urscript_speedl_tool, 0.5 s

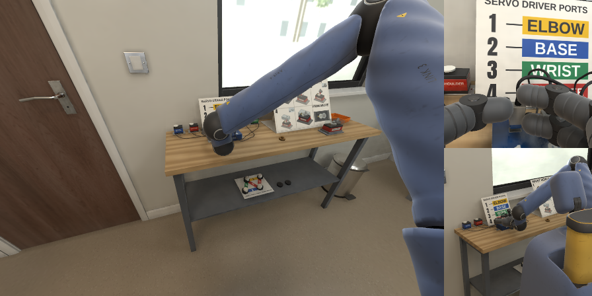R -32 325 710, -13 18 97, 99 -2 14, 5, tips 0 -16 159, 15 8 161, -15 15 161. Base. Head -2 32. Camera 397, 0 54 84, 100 0 0

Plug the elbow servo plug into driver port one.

speedl(in_tool([-0.010, -0.001, 0.004, 0.00, 0.00, 0.00]), a=5)
rq_move(255)
set_thumb([0.000, 0.001, -0.001])
set_index([0.000, 0.002, 0.000])
set_middle([0.000, 0.000, 0.000])
set_base([0.000, 0.000, 0.000])
set_head([0.00, 0.00])
